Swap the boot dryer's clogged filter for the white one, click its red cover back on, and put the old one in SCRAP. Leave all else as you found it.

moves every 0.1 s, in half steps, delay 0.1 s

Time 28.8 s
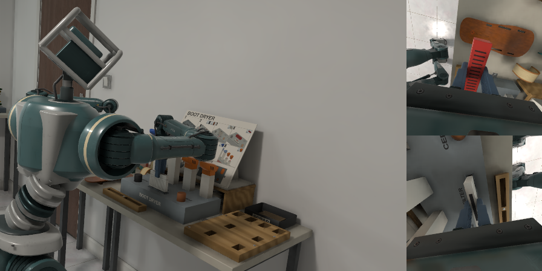C509 R467600609500600500431500427013e508552546 L404594651500600500569500573028e330542639

R500532500
R500544500
R500554500
R498554499
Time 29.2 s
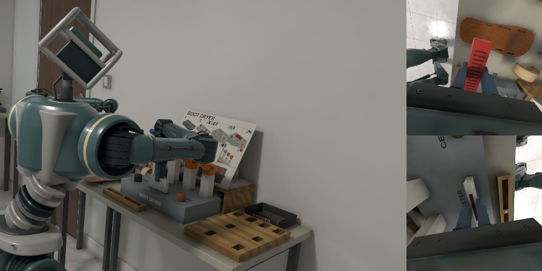C509 R468605609500600500431500427013e508555545 L404593651500600500569500573028e330542639

R498550499
R498544499
R498536499
R498532499
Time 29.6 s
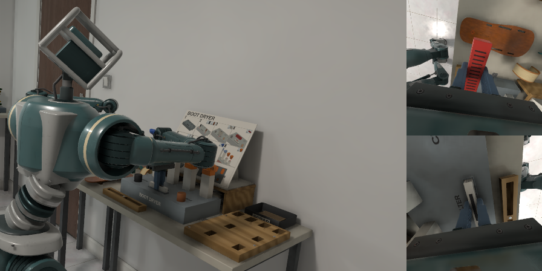C509 R468612609500600500431500427013e508558545 L404593651500600500569500573028e330542639

hold
R498526499
R498520499
R498514499
R498508499
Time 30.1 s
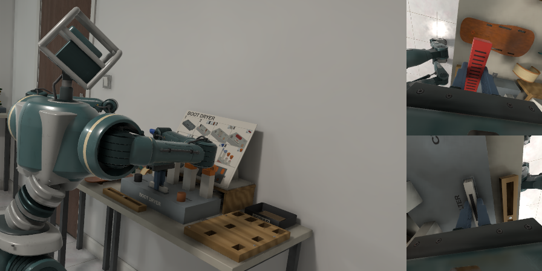C509 R468612609500600500431500427013e508558545 L404594651500600500569500573028e330542639

R498506499
hold
hold
R498506499499500502519
hold
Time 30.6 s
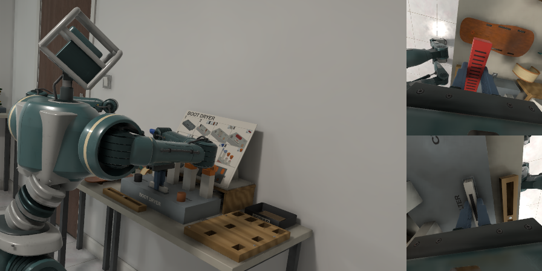C509 R468612609500600500431500427013e508558545 L404593651500600500569500573028e330542639

hold
hold
R500500500
hold
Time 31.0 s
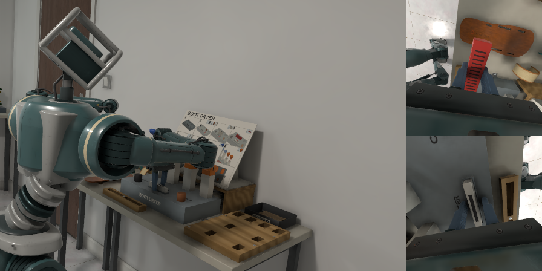C509 R467613609500600500431500427032e508559545 L404594651500600500569500573028e330542639

R500492500
R498476499
R500456489
R506438472
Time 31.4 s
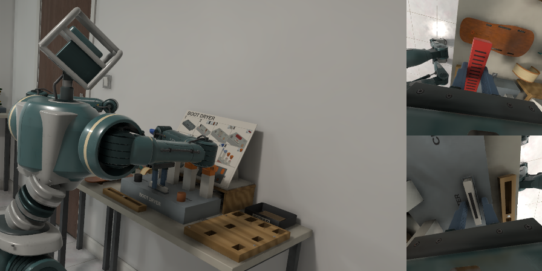C509 R467609608499600500431500427032e508558545 L404594651500600500569500573028e330542639

R514436447 L506500496
R527448422 L516500487
R542466409500500500518 L534502473
R555482408 L555504459
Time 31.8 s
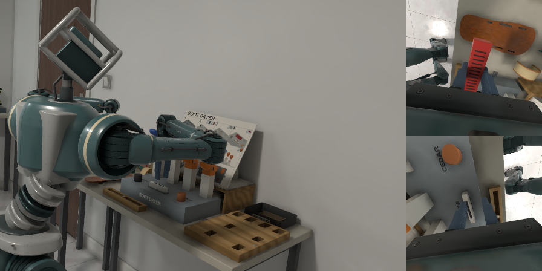C509 R472597595500600501431500427032e514552537 L407594650500600500569500573028e331542640

R567490411 L571506446
R572494416497500501500 L578506440e580486517
R574496416 L579504438e584482513
R574496416 L581504439
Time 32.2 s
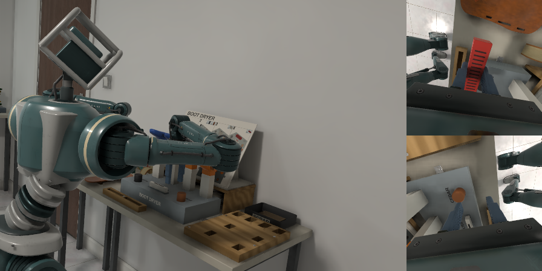C509 R486595576500600500431500427050e524551515 L422595638500600500569500573028e345540644

R571498417 L581504439
R569498421e502494394 L582506437
R559496434 L581508439
R542496455 L580508441
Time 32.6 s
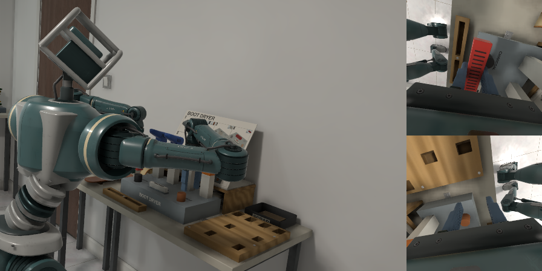C509 R501594559500600500431500427050e526551491 L440596624500600500569500573028e365537644

R522500475 L577510448
L576514457501500498500
L573520467
L569524476
